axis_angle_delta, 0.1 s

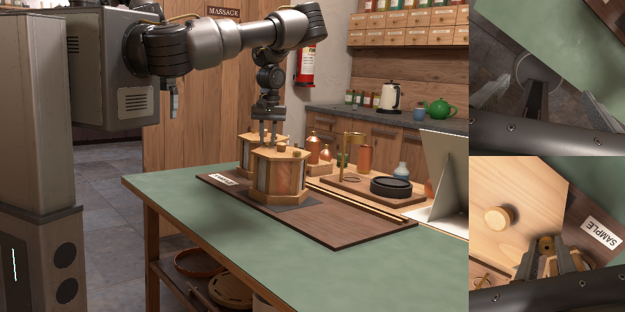R 548 -273 986, 0 0 -100, -38 92 0, 25. L 317 -3 1076, 0 0 -100, 0 -100 0, 110. Base. Camera -670 -883 1252, 83 50 -23, 52 -85 3

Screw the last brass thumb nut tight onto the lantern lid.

right position: 0.0 0.0 0.0; rotation: 0.00 0.00 -1.00 33.2; gripper: 0.0
left position: 0.0 0.0 0.0
